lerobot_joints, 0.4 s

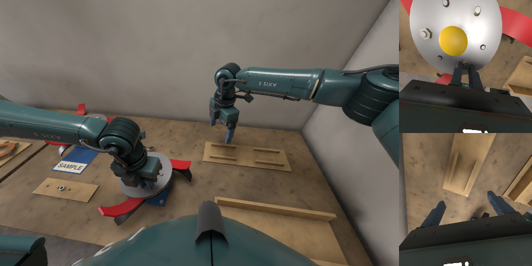R joints 98 18 -100 80 -81 83 -58, 511 -51 166, 0 1 -100, -87 -49 0, 98. L joints 104 52 -114 137 -95 75 -101, 303 178 121, 1 1 -100, -9 -100 -1, 16. Torso joints 444. Base. Camera 112 5 527, 73 4 -68, 6 -100 0
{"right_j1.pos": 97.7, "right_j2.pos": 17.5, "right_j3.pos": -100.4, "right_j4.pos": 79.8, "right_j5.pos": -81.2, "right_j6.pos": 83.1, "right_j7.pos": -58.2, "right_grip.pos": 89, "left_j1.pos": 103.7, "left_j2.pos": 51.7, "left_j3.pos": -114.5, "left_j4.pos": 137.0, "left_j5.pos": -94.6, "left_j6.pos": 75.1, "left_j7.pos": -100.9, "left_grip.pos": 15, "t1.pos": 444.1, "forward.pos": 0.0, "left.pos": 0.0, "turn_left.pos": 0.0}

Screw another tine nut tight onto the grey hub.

{"right_j1.pos": 97.6, "right_j2.pos": 17.5, "right_j3.pos": -100.5, "right_j4.pos": 79.7, "right_j5.pos": -81.2, "right_j6.pos": 83.0, "right_j7.pos": -58.3, "right_grip.pos": 89, "left_j1.pos": 104.4, "left_j2.pos": 52.0, "left_j3.pos": -115.4, "left_j4.pos": 136.8, "left_j5.pos": -94.9, "left_j6.pos": 74.7, "left_j7.pos": -146.2, "left_grip.pos": 8, "t1.pos": 444.4, "forward.pos": 0.0, "left.pos": 0.0, "turn_left.pos": 0.0}
